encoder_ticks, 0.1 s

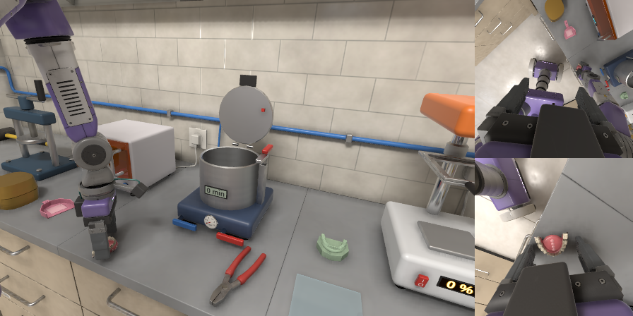R joints -6 52 -37 123 -118 -11 17, 345 -287 23, -1 1 -100, 99 -10 -1, 82. L joints -49 39 -16 53 -6 100 35, 424 -66 509, 0 0 -100, 0 -100 0, 94. Torso joints 372. Camera -205 -372 424, 86 -37 -36, -38 -92 5
1983,2643,1632,3447,711,1928,2244,82,1491,2491,1868,2656,1975,3191,2446,94,372

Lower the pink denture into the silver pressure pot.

2000,2646,1648,3443,717,1939,2233,82,1491,2491,1868,2657,1975,3191,2446,94,372
